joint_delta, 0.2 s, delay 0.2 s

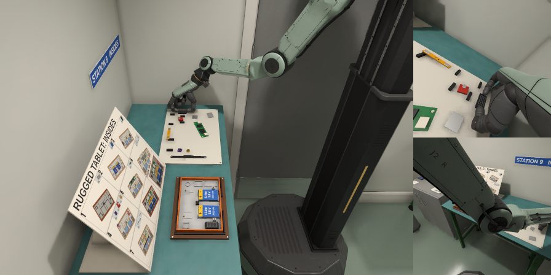R joints 40 21 57 33 -56 -49, 592 -279 3, 0 13 -99, 100 -4 0, 19, tips 23 29 129, 23 82 131, 8 52 78, -14 50 70. Torso joints 792. Camera 526 906 761, -4 -79 -61, -100 3 3

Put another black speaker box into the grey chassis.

R496482557486470528485t500510497i501489496m500501498r500501497
